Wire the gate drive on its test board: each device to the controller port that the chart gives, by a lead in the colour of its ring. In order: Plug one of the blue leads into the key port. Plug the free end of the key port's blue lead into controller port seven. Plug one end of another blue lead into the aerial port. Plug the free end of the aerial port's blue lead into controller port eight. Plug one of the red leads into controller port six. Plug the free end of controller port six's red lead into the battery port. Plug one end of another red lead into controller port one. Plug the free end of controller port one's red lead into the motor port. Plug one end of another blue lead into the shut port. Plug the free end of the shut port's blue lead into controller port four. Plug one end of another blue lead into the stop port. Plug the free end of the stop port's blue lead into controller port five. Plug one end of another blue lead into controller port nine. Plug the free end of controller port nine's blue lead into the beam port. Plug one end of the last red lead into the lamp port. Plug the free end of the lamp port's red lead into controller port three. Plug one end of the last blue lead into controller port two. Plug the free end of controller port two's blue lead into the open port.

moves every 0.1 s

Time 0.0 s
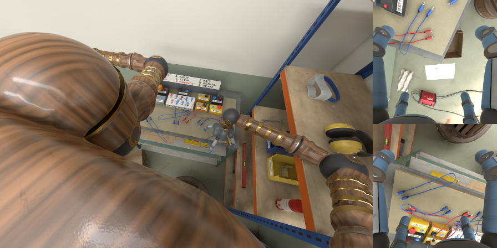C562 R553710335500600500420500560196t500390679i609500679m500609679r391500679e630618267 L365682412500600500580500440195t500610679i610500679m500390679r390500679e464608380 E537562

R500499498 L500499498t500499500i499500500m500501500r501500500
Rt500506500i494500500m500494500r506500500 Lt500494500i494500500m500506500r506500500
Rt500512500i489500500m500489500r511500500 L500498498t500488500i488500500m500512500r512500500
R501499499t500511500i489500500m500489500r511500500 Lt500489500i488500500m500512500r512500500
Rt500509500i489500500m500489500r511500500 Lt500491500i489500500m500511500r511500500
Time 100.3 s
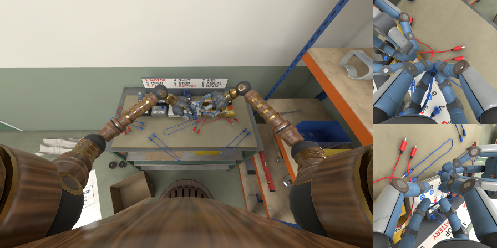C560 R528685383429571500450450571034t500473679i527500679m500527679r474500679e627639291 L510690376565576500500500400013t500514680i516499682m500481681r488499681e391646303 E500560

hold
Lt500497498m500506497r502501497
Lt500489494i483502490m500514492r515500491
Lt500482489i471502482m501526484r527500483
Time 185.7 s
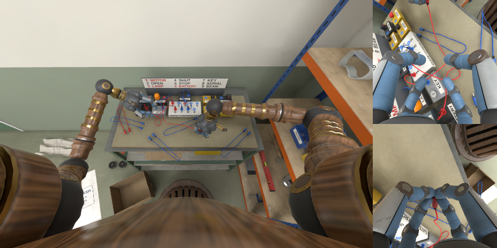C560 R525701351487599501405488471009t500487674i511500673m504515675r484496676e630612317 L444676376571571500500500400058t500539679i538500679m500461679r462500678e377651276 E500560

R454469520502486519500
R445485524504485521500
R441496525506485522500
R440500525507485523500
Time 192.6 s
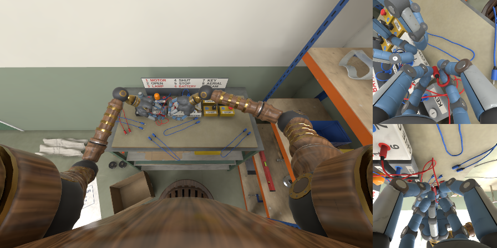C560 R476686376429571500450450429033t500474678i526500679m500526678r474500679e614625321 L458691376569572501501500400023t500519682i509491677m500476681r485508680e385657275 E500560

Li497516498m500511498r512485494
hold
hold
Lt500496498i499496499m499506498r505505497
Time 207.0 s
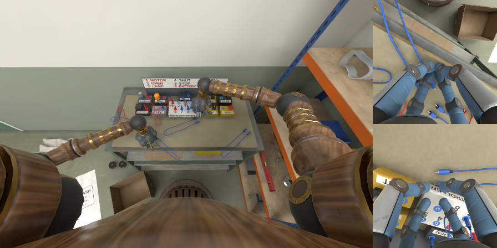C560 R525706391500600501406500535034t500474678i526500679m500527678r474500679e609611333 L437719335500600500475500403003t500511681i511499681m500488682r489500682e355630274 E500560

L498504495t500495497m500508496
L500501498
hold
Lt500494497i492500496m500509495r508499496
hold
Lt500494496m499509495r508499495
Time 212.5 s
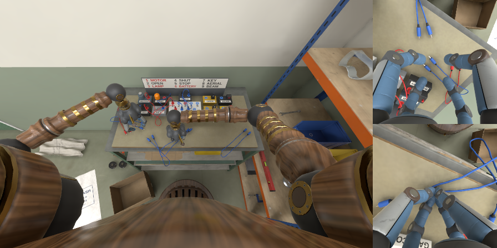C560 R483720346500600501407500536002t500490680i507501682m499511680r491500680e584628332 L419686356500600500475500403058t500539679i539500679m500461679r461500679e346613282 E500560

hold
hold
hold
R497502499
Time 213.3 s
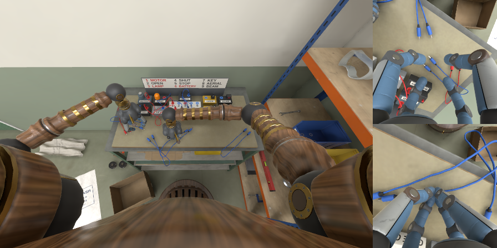C560 R475720350500600500407500536002t500489680i507500682m499511680r491500680e577628335 L419686356500600500475500403058t500539679i539500679m500461679r461500679e346612282 E500560

R475502513
R482502509
R489502505
R495502502
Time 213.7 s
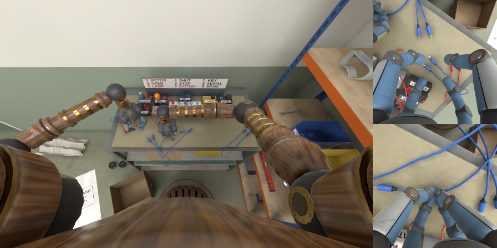C560 R468721353500600500407500536002t500489680i507500682m499511680r491500680e569627336 L419686356500600500475500403058t500539679i539500679m500461679r461500679e346613282 E500560

R499501500
R500495500
R501487500
R504473500
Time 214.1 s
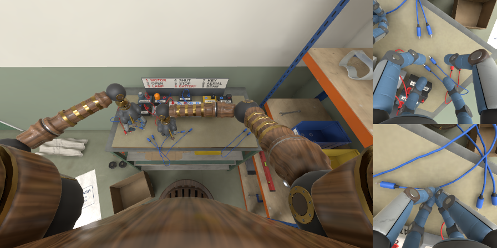C560 R468717354500600500407500536002t500490680i507500683m499511680r491500680e569626336 L419686356500600500475500403058t500539679i539500679m500461679r461500679e346613282 E500560

R508462501e510484510
R522465505e521483508
R536473510t500521486i470500477m500471480r529500479e532486503
R543481513t500514491i480501484m500480487r520501487e537489499
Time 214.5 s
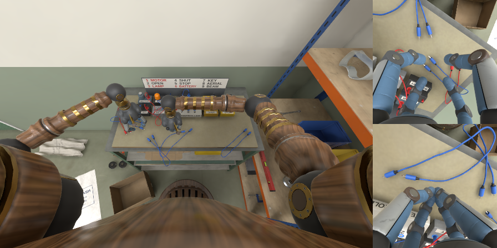C560 R479703357499600501407499536002t500490680i508501682m500511680r491500680e580620339 L419686356500600500475500403058t500539679i539500679m500461679r461500679e347612282 E500560

R542486513t500507495i490501491m500490494r511501494e534491497
R531492508t500504497i494501494m499494496r506501496e523493497
R519495505i494500495
R508497501m498493496
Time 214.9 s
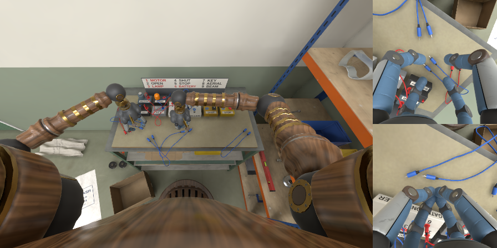C560 R490700361499600501407499536005t500489680i510501680m500513680r490501680e591617337 L419686356500600500475500403058t500539679i539500679m500461679r461500679e346612282 E500560

hold
Rm499493496
Rt500504497
Rr507500496
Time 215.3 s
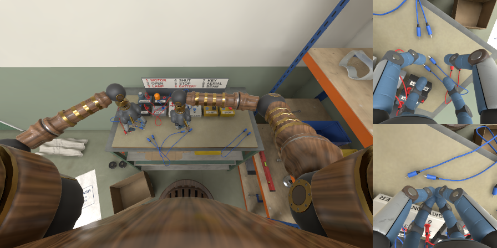C560 R490700361500600500407500536005t500489679i510501680m499513680r490501680e592617337 L419686356500600500475500403058t500539679i539500679m500461679r461500679e346613282 E500560

Rm499493496
R502500499
R502499499i494499496
R502499499
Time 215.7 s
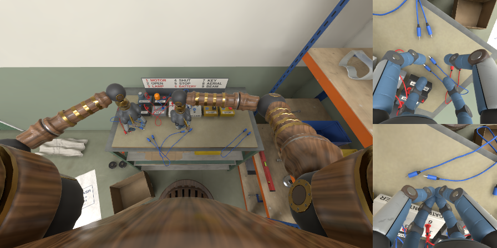C560 R491700361500600500407500536005t500488679i510501680m499513680r490501680e592617337 L419686356500600500475500403058t500539679i539500679m500461679r461500679e346613282 E500560

Rm500494497r506500497
Rt500504498
hold
R503501500t500502498i496499497m500496497r504500497 L505497500500500499500
R506503501500499500500t500494499i506499499m500505498r494499499 L512493504500499496500
R512507503500496500500t500485499i516499499m500514499r484499499 L525487510500497490500
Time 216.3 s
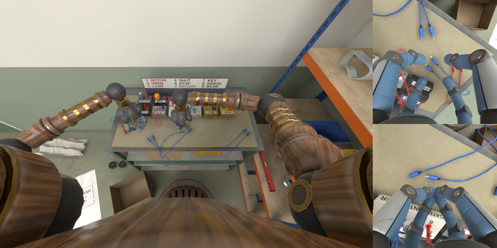C560 R492701361500600500406500535008t500487678i511500679m500514679r489500679e593617337 L421685357503600500476500403058t500539679i539500679m500461679r461500679e347613283 E500560

R520511506500492500500t500483500i519499500m500517500r481500500 L540481517500494481500e512517506
R526515508500488500500t500488501i514500501m500513501r485500501 L550475523498491473500e516525503
R531519510500485500500t500496501m500506501r493500501 L556472526497489466500e522535499
R531522511500484500500m500501500 L556473526496489465500e527539499
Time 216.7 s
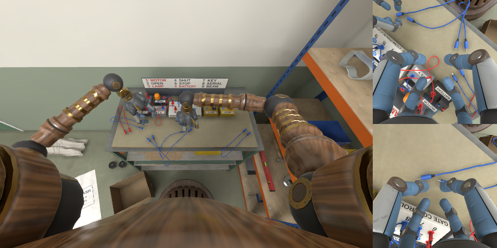C560 R502707365500600500402500519039t500471679i528500679m500529679r471500679e600616335 L443674367539592499489504401058t500539679i539500679m500461679r461500679e353623284 E500560

R530524510500485500500t500501500i499500500m500499500 L554474524496491468500e529536504
R523525507500489500500t500501500i499500500r501500500 L545478520497494475500e526526508
R514525503501494500500 L531485513498496485500
R506519501t500501500m500499500 L517492506499498493500
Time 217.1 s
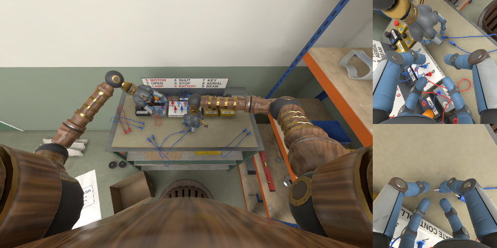C560 R511718368500600500400500502037t500472679i528500679m500528679r472500679e604617332 L462665375569573500499500400058t500539679i539500679m500461679r461500679e363634286 E500560

R502511499 L507497501500499497500
R500504498500500500500t500501500m500499500
Rt500501500i499500500m500499500r501500500
hold
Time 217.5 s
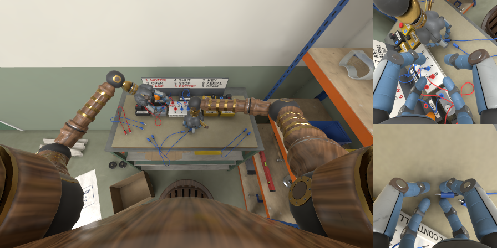C560 R512721369500600500400500502035t500473679i527500679m500528679r472500679e604618332 L464664376571571500500500400058t500539679i539500679m500461679r461500679e364635287 E500560

R500501499t500501500
Rr501500500 L501499499
Rt500505500i495500500m500495500r506500500
R500500499t500511500i489500500m500489500r511500500
Rt500503499i496500498m500496498r504500498
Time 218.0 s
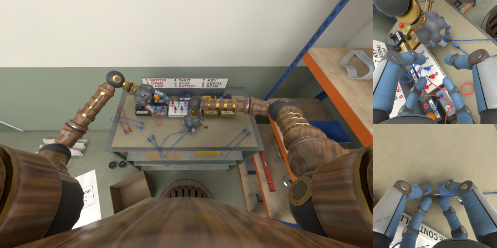C560 R512721369500600500400500502021t500481679i521499679m500521679r480500679e604618332 L464664376571571500500500400058t500539679i539500679m500461679r461500679e364635287 E500560

Rt500507497i490500495m500490495r510500495
Rt500508495i486501492m501486492r513500492
hold
Rr507500497
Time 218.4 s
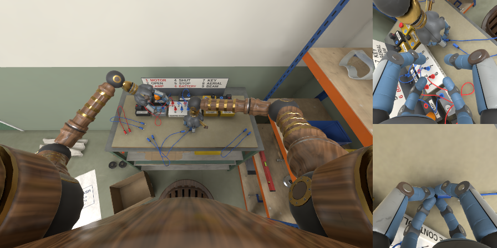C560 R512721369500600500400500502009t500487675i516496676m497516676r491500672e604618331 L464664376571571500500500400058t500539679i539500679m500461679r461500679e364635286 E500560

hold
hold
R501499499
R501498499
R501494499
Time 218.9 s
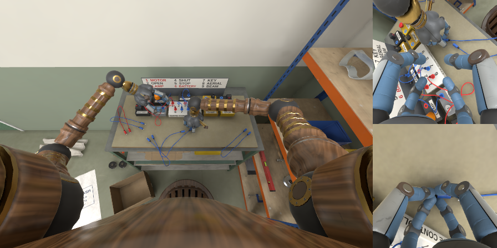C560 R512721369500600500400500502008t500488674i515496676m497516676r491500673e604618331 L464664376571571500500500400058t500539679i539500679m500461679r461500679e364635286 E500560

R501488499500502502500 L502500499
R502473499499510511500e526499486 L509502499
R504461499497520521500e546502471 L519505499
R508461501495526527500e552509458 L533510498
